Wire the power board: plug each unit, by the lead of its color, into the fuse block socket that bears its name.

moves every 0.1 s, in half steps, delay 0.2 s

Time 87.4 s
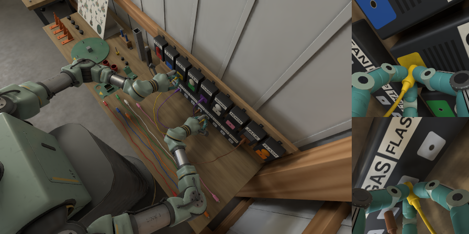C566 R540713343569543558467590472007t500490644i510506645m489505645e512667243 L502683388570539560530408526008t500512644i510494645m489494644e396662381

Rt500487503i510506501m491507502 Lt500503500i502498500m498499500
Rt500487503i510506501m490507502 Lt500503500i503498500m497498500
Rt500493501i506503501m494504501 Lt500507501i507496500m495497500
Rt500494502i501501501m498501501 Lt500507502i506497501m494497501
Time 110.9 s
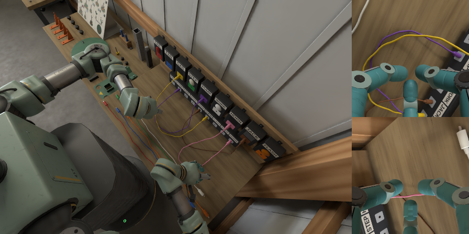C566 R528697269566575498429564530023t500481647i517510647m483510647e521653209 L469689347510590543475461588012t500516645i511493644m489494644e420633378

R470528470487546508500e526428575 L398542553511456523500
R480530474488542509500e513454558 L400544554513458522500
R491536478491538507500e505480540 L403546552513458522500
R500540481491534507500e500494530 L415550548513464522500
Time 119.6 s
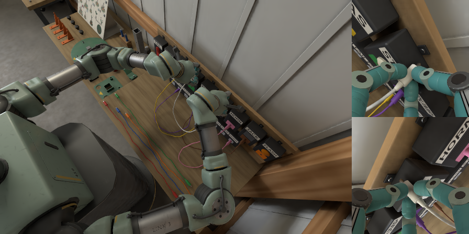C566 R549657337552574542443567453011t500489645i513506645m488505646e524634245 L521656371552574543557433547010t500511645i513494646m487495645e428633372

hold
hold
hold
hold
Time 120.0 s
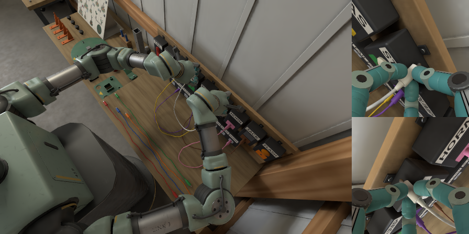C566 R549657337552574542443567453011t500488645i513506645m488505645e524634245 L521657372552574543557433547010t500511645i513494645m487495645e428633372

hold
hold
R496502499508500490500i496500499m504499499 L496502499508498490500i495500498m505501498
R494506498516500478500t500501500i499500500m501500500 L493506495517498481500t500499500i498500499m502500499
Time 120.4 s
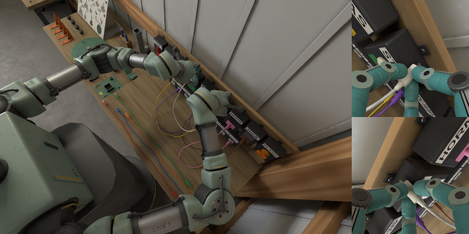C566 R549657337552574542443567453011t500488645i513505645m488505645e524634245 L521657372552574543557433547010t500511645i513494645m487495645e428633372

R493510495523500470500t500499500i501500500m499500500 L491510495525498471500t500501500i501500500m499500500
R491512495527502467500t500498500i501501500m499501500 L491512495526500469500t500503500i502499500m498499500
R493514495527502467500 L493514495527500467500
R494512498526502469500 L495514496524500468500
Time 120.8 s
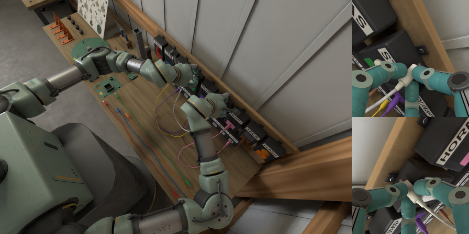C566 R549658337561561550453579461013t500487645i515505646m486505646e524640241 L520657371560561551547421539012t500512645i514495646m486495646e425639373

R494508498518500479500 L494510498517498476500m500499500
R496504499510500489500t500502499i499500500 Li500499500
Rt500503499 Lt500498499
R497502501i499499500 L498502499502500501500t500497499i499500500m501500500
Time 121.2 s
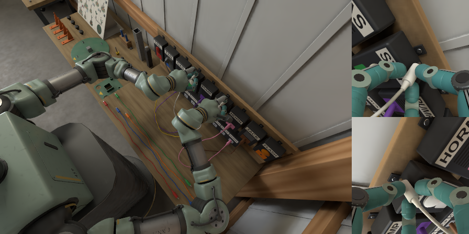C566 R548659337569546556464589471015t500485645i514506646m486506646e523647237 L520658371568546558534411530016t500515646i515494645m485494645e422645374

Rt500503499
Rt500498501i497500501m503501501 Lt500501500i498499501m502499501
Rm503500501 Lt500502500i497500501m503500501
Rt500503499i494499498m505499498 Lt500502501
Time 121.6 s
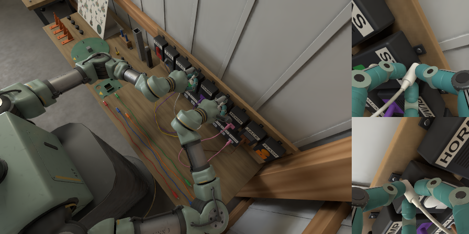C566 R548659337569545556465589472015t500484646i514506646m487506646e523647237 L520658371568545558534411529015t500516646i514494646m486494645e422645373

Rt500506497i493498496m506498496 Lt500496499i495502498m505501498
Rt500508497i491496495m507497496 Lt500484492i481510488m518509488
Rt500509497m508496496 Lt500473484i470516475m530516475
Rt500509497i491496496m509496496 Lt500471481i467518471m532518471
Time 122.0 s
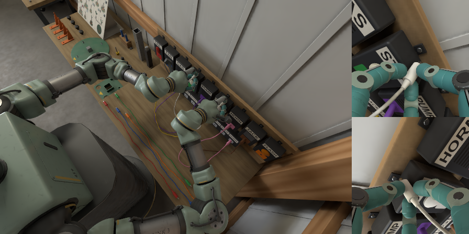C566 R548659337569545556465589472012t500484646i512505646m488505645e523647237 L520659371568545558535411529011t500515646i512495646m489495645e422645373

Rt500510496i490495495m510495495 Lt500473482i468517472m532517473
R498500499t500510495i489494494 L497500501
R498498499t500511495i488493493m511494494 L497498501
R496494499t500512494i487493492m512493493 L496494499
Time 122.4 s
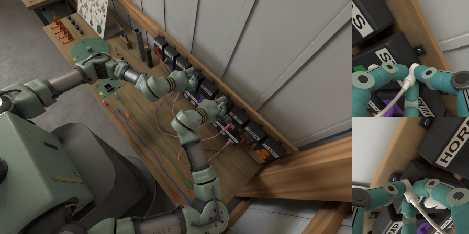C566 R548659337569545556465589472011t500485646i512505646m489505645e523647237 L520658371568545558534411529008t500513645i511495645m489496644e422645373

R493488495t500513494i486492492m513493492 L488486492
R488484492t500513493i485492491m514492491 L477482481
R479482486501500498500t500514493i484491491m515491491 L454484462501500498500
R471486479i483490490m516491490 L435498443
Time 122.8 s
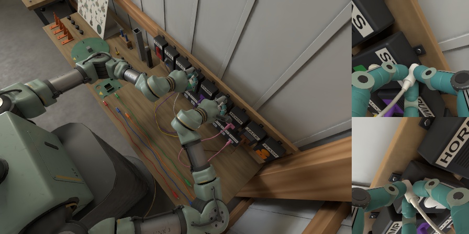C566 R548658336569546556464589471010t500486646i512505645m489505645e523647237 L519657370568545558535411529008t500513644i511495645m489495644e422645374

R460492471t500514492i482489488m517490489 L429528432
R451500464501500498500t500515491i481489487m518489488 L433556432501500498500
R449514465 L441584432501500498500
R453528471503500497500t500516491i480488486m520488487 L448598437
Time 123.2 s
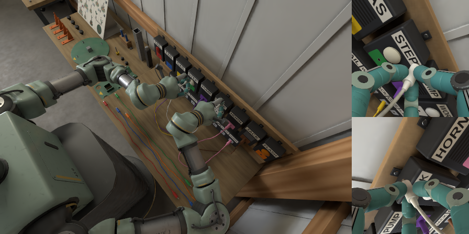C566 R542657332569545556465589472009t500487645i512505645m489504645e523647234 L509661360568544558534410529008t500513644i511495645m489495644e419652372

R461546480t500517490i479487485m521488485 L456604444503500497500
R467558486503498497500t500518490i478487484m522488485 L466608454
R476564491t500518489i477486483m522487484 L481612470
R480564495t500519489i476486482m523487483 L495616485501500498500
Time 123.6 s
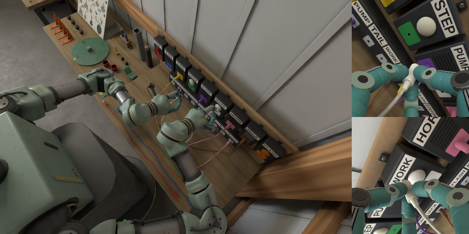C566 R536664328570543557467590473009t500487645i512505645m489504645e522653231 L501678350569543558533410527008t500513644i511495645m489495644e415666367

R489556500501500498500t500520488i475485481m524486482 L511618504501502498500
R498548506 L521616518501502498500
R504542512501500498500t500521487i474485479m525485480 L529602527
R510538514t500522486i473484478m526485479 L533582531501500498500
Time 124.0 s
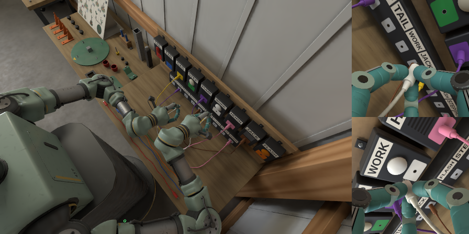C566 R534674327570542558467591473009t500487645i511504645m489504645e519659229 L503698349570542559532409527008t500513644i511495645m489495644e413671365

R514536515501498498500 L540558536
R516534514t500523485i472483477m528484478 L545542540
R516528514t500524485i471483476m529484477 L545528540
R511522510t500525484i470483475m529484476 L539520533
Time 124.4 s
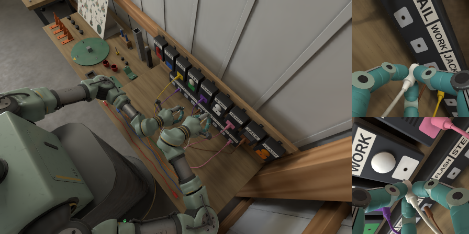C566 R536681330570541558468591474008t500487645i511504645m489504645e518661230 L509710355570541559531409526008t500513644i511495645m489495644e415671364

R506512506t500525483i469482474m530483475 L524510521e520480497
Rt500526483i469482473m531483474
Rt500526482i468481472m531482473
hold
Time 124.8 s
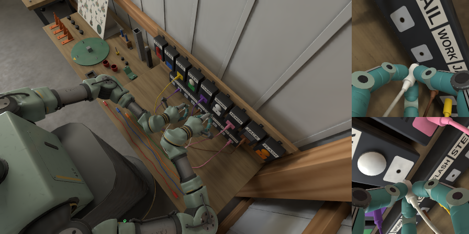C566 R538684332570541559469591474008t500488645i511504645m489504645e518662230 L515713360570541559531409526008t500513644i511495645m489495644e418668363

hold
hold
R510496512503500497500 L511496510499500504500
R522494521504500495500 L522494521496500505500
R527494527 L527494525
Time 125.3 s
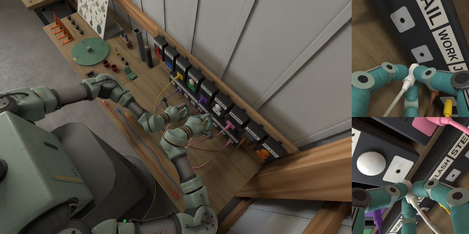C566 R538684332570541559469591474008t500488645i511504645m489504645e518662230 L515713360570541559531409526008t500513644i511495645m489495644e418668363

R524496521 L524496521
R519496517 L519498517
R516496514 L515496516
R517496517 L517496519t500476484i468517471
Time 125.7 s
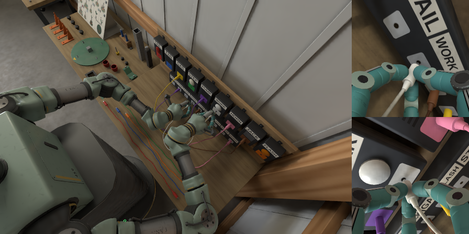C566 R543684336571539559470592475008t500488645i511504645m489504645e518661232 L519713364569543558533410528008t500513644i511495645m489495644e421665363

R521498518 L520496522
R520498516 L518498521
Ri468481471m532482472
Rt500524484i466483471m533483471 L510498514500500500500
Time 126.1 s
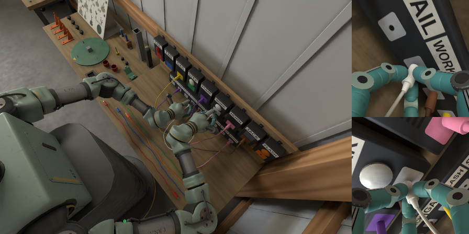C566 R545684337571539559470592475007t500489644i511504645m489504645e518660234 L521713365569544558533410528008t500512644i510494644m489495644e422664362

Li469518473m532517472
hold
hold
R503498503 L502498505
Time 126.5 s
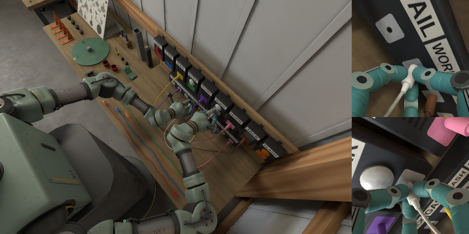C566 R545683337571539559471592475007t500490643i511505645m490505645e518660234 L521713365569544557534410528008t500511643i510494644m489495644e422664362

R498496499t500518489i473485480m526485480 L498498499t500482489i475515481m525514481
R496496499t500506497i490494495m510494495 L496498499t500494497i491506495m510505495
Rt500499500i500501500m500501500 Lt500501500i500499500m500499500
Rt500498500i501501500m499501500 Lt500502500i501499500m499499500
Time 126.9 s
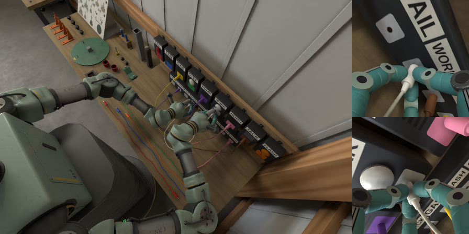C566 R545683337571539559470592475008t500489644i512505645m489505645e518660234 L521713365569544557534410528009t500512644i511494644m489495645e422664363

Rt500497500i502501500m498502500 Lt500502500i502499500m498499500
Rt500496500i502502500m497502500 Lt500504500i502498500m497498500
Rt500491501i506504500m493505500 Lt500508502i506496501m493496501
Rt500493502i505504501m494504501 Lt500509502i506496501m493495501
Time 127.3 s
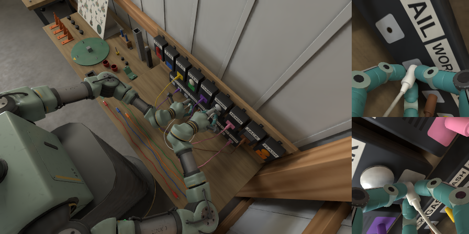C566 R545683337571539559470592475015t500486644i515507646m487507645e518660234 L521713365569544558534410528015t500515644i513492645m486493645e422664363

Rt500495502 Lt500506502i506497501m495496501
Rt500496502i502502501m498502501 Lt500505502i503499501
R494494498t500495502 L494494498t500504502
R483488488t500495502 L482486485t500505502i501500501
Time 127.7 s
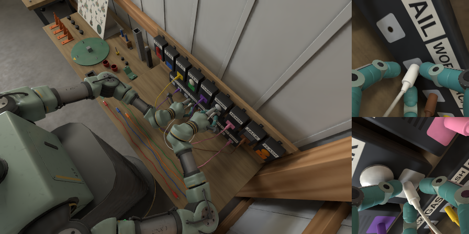C566 R544683337571539559470592475027t500480645i519510647m481511646e518660233 L521713365569544558534410528029t500521645i520488646m480489646e422664363

R466480475t500494502 L463474472
R453472464499500502500t500495502 L447460458496500505500t500502500
R443466456496500505500t500499500 L437446450492500510500t500499500
R436458447489502513500t500502499 L430428445486498516500t500498500e484488522
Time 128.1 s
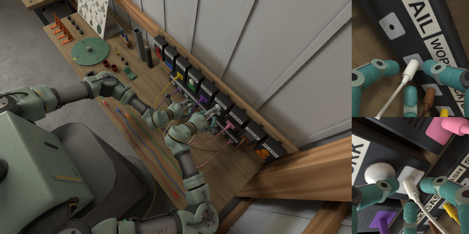C566 R541681334571539559470592475031t500475647i520511647m481511646e518661231 L517710361569545557534411529033t500526647i521488647m480488646e419665364

R428452440484502520500 L425418443481498523500t500498500
R430454435483506524500 L422420451476492525500
R438464431483512524500 L422432464475484523500
R453482428487520523500 L423454479474474518500
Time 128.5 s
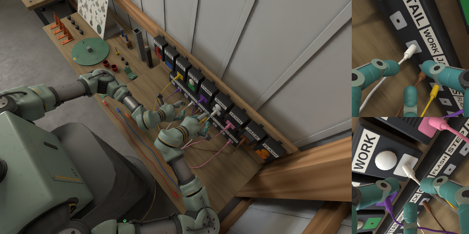C566 R530674324567549555461587469030t500476646i520511647m481511646e519659229 L505699352562557553543418538032t500524647i521488647m480488646e416664368

R469498427490528522500 L424470494476466515500
R480510425493536521500 L425484503476460513500
R485516424495538520500e505492498 L425488507477456511500e499508496
R486518425496540518500e520458492 L427488508478456509500e508458524
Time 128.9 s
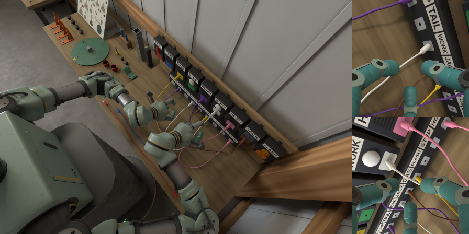C566 R524674311567561543446579471030t500477646i520511647m481511646e518661230 L492693350547570553542429557032t500524647i521488647m480488646e415668366

R489520424496540518500e534418487 L429488509478456509500e517402555
R491520425496540518500e541394487 L426488510478456509500e518368564
R489522424496540518500e536388487 L424490511477454511500e513362560
R487522423497542516500e528392493 L422490510479454512500e508370550
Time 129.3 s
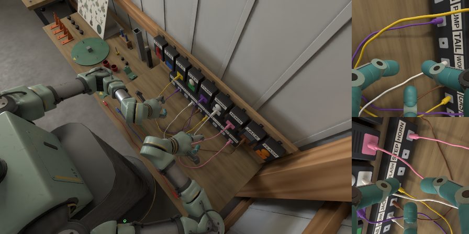C566 R522678298568569526434573482030t500477646i520511647m481511646e523650227 L480692351531579552530439574032t500524647i521488647m480488646e416657372

R485524423497542516500t500503500i498499500m502499500e522400497 L422492510481452510500t500496500i497502500m503502501e502384537
R483526424497542514500t500507497i490495495m509495496e514410503 L423498507486452510500t500495498i494503497m504502498e499410527
R480530425498542512500t500503500i498499500m502499500e510422508 L423504507488452509500t500485494i482510491m517510492e497434516
R479532427497542509500t500507497i489494495m510494495e506434513 L425508503494454506500t500496498i495503498m505503498
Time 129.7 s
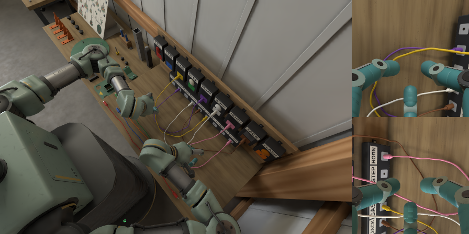C566 R521682285566575509425566498024t500479646i517510646m483510646e527632227 L466691352513586549511449585026t500521647i518489646m482489646e417636379

R479534427497544508500t500515493i481489489m519489489e503460510 L423512500498454506500t500491496i489507494m512507494
R477538428498544506500t500498502i503502502m497502502e500478513 L424516498502454505500t500507504i509495505m492496505
R475538427499544504500t500493504e499494510 L425520497506452506500
R474542429497542501500 L425524495509452505500
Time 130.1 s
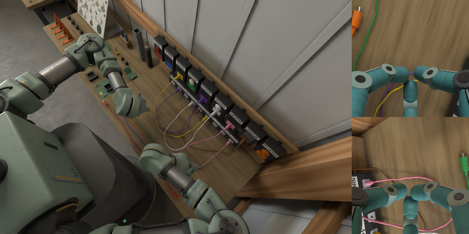C566 R518689272562578492424563516001t500489642i506503641m493503641e528623228 L454694353497587549489451587005t500513643i508496642m492495642e417628381

R474544429497542501500 L424526492511452506500t500503501
R474544431496544501500 L424524492513452507500m499499500
R474542431496544501500m499500500 L425526495513452507500
R478544437496540501500 L429530496511454506500
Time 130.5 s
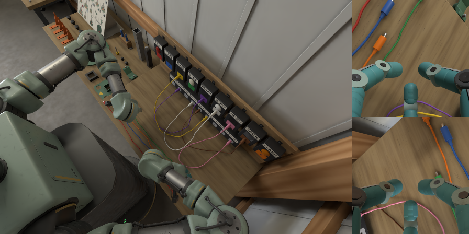C566 R514696260558578477430563534023t500480647i517510647m483510647e528624230 L441698352481584551468446578024t500520647i517490646m483491647e420624379

R484548443497536501500 L438536501511456506500e501520498
R497554454497532501500 L449546507508460507500e494540500
R506560464498530499500 L461556514508466507500e488550504
R513556475496524499500 L471558517506472508500e486552503
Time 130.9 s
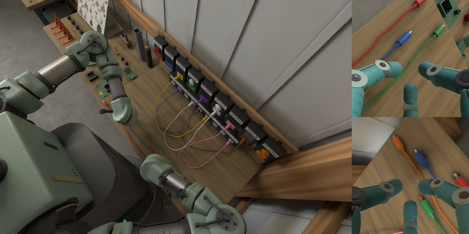C566 R511705249551578463439563547024t500480647i517510647m483510647e528628229 L430704351465580549451440563024t500520647i517490647m483490646e421626378

R512548483496518499500 L479552516504478506500e489546500
R508530490498510499500 L485532512503486503500e491530501
L492516506502492501500e493518502
hold
